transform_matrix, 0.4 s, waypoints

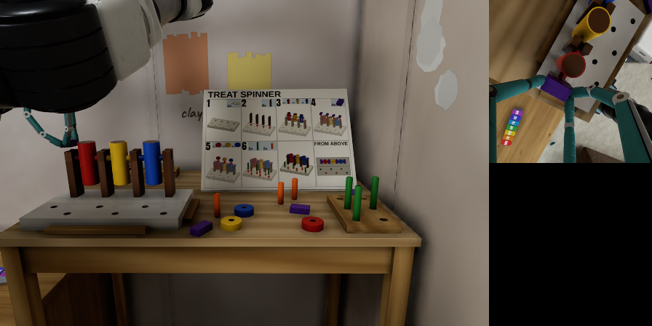R 386 34 161, -10 -22 -97, -99 -8 12, 28, tips 0 -48 201, 6 2 199, -6 2 198. Camera -298 -439 287, 97 9 -24, 9 -100 -1
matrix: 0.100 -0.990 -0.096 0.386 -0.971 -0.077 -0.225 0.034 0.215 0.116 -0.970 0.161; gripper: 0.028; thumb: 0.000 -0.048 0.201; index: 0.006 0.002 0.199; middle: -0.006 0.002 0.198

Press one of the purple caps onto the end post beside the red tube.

matrix: 0.100 -0.990 -0.095 0.384 -0.971 -0.076 -0.224 0.030 0.215 0.115 -0.970 0.155; gripper: 0.013; thumb: 0.000 -0.024 0.198; index: -0.001 -0.015 0.193; middle: 0.001 -0.015 0.192
